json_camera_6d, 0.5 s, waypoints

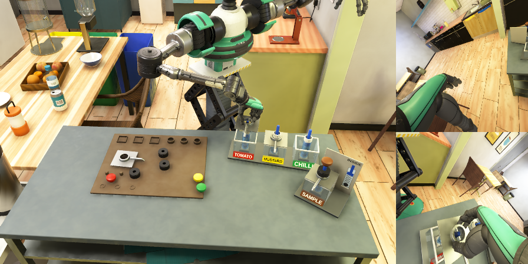R 207 -51 1332, 1 78 63, 87 -32 38, 37, tips 15 17 124, 25 69 125, 6 70 125, -10 42 56, -22 42 51. L 682 -554 1477, 1 77 64, -65 -48 59, 96, tips 15 12 123, 21 -106 124, 4 -106 125, -13 -107 122, -28 -104 102. Base. Camera 985, -1 -77 -64
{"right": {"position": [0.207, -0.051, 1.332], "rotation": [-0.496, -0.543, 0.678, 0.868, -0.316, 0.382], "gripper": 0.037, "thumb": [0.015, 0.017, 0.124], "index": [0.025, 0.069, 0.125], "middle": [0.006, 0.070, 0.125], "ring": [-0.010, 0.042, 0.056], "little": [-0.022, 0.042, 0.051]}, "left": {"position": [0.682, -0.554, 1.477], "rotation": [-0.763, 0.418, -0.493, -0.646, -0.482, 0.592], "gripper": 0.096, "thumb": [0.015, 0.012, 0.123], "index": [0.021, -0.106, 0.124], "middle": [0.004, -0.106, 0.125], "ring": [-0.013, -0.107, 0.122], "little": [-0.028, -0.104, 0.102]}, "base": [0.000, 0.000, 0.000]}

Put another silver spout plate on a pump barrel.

{"right": {"position": [0.207, -0.034, 1.346], "rotation": [-0.499, -0.540, 0.678, 0.866, -0.316, 0.386], "gripper": 0.023, "thumb": [0.018, 0.051, 0.114], "index": [0.021, 0.051, 0.120], "middle": [0.005, 0.055, 0.119], "ring": [-0.010, 0.042, 0.056], "little": [-0.021, 0.042, 0.051]}, "left": {"position": [0.682, -0.555, 1.477], "rotation": [-0.763, 0.418, -0.493, -0.646, -0.480, 0.593], "gripper": 0.096, "thumb": [0.015, 0.012, 0.123], "index": [0.021, -0.106, 0.124], "middle": [0.004, -0.106, 0.125], "ring": [-0.013, -0.107, 0.122], "little": [-0.028, -0.104, 0.102]}, "base": [0.000, 0.000, 0.001]}
